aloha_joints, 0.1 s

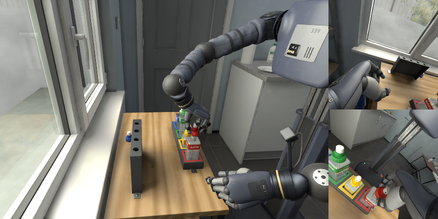R joints 69 5 -85 55 100 -103 -128, 483 -28 163, 0 0 -100, -100 1 0, 27, tips 15 23 124, 24 65 125, 6 66 125, -10 43 56, -22 42 51. L joints 39 66 -74 100 7 -1 124, 532 223 178, 16 -80 -57, -98 -19 0, 16, tips 15 -25 124, 15 -69 125, 6 -43 74, -10 -40 66, -22 -39 60. Torso joints 778. Camera 776 546 556, -25 -86 -44, -97 26 3
[0.678, 1.155, -1.289, 1.747, 0.117, -0.022, 2.172, 0.16, 0.015, -0.025, 0.124, 0.015, -0.069, 0.125, 0.006, -0.043, 0.074, -0.010, -0.040, 0.066, -0.022, -0.039, 0.060, 1.196, 0.096, -1.488, 0.960, 1.739, -1.803, -2.237, 0.28, 0.015, 0.023, 0.124, 0.024, 0.065, 0.125, 0.006, 0.066, 0.125, -0.010, 0.043, 0.056, -0.022, 0.042, 0.051, 0.778]

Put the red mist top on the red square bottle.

[0.678, 1.155, -1.290, 1.747, 0.117, -0.022, 2.172, 0.16, 0.015, -0.025, 0.124, 0.015, -0.068, 0.125, 0.006, -0.043, 0.074, -0.010, -0.040, 0.066, -0.021, -0.039, 0.059, 1.194, 0.092, -1.489, 0.950, 1.736, -1.802, -2.242, 0.13, 0.016, 0.043, 0.119, 0.023, 0.056, 0.122, 0.006, 0.057, 0.121, -0.010, 0.043, 0.056, -0.021, 0.042, 0.051, 0.778]
